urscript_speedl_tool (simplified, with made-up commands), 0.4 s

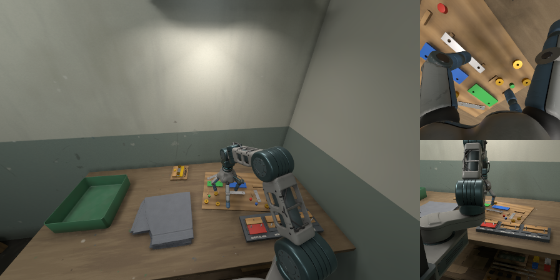R 94 691 567, 0 100 -1, -100 0 0, 103, tips 0 -61 158, 124 0 138, 0 61 158, -124 0 138. Base. Camera 772, 0 52 85, 100 0 0

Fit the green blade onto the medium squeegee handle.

speedl(in_tool([-0.175, 0.119, 0.016, 0.00, -0.02, 0.09]), a=5)
rq_move(91)
set_thumb([0.000, 0.000, 0.000])
set_index([0.000, 0.000, 0.000])
set_middle([0.000, 0.000, 0.000])
set_ring([0.000, 0.000, 0.000])
set_base([0.000, 0.000, 0.000])
